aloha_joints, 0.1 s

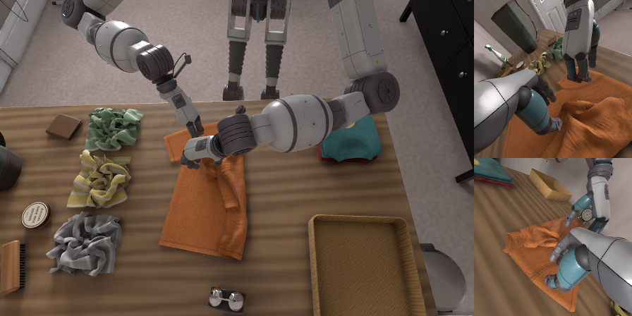R joints 54 57 -48 135 44 -65 25, 523 -133 839, 0 0 -100, 76 64 0, 36, tips 21 30 153, 29 86 154, 6 86 154. L joints 77 29 -57 102 74 -73 -26, 661 -46 870, 0 1 -100, -10 99 1, 44, tips 21 -26 153, 30 -90 154, 6 -91 154. Torso joints 446. Base. Camera 964 157 1641, -39 -13 -91, -19 98 -6
[1.347, 0.506, -0.990, 1.778, 1.288, -1.278, -0.457, 0.37, 0.021, -0.026, 0.153, 0.030, -0.090, 0.154, 0.006, -0.091, 0.154, 0.940, 0.999, -0.840, 2.350, 0.763, -1.140, 0.431, 0.30, 0.021, 0.030, 0.153, 0.029, 0.086, 0.154, 0.006, 0.086, 0.154, 0.446, 0.000, 0.000, 0.000]

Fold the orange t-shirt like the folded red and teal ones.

[1.314, 0.504, -1.009, 1.818, 1.249, -1.260, -0.424, 0.37, 0.022, -0.025, 0.153, 0.030, -0.090, 0.154, 0.006, -0.091, 0.154, 0.917, 1.012, -0.849, 2.340, 0.749, -1.103, 0.418, 0.30, 0.021, 0.030, 0.153, 0.029, 0.086, 0.154, 0.006, 0.086, 0.154, 0.446, 0.000, 0.000, 0.000]
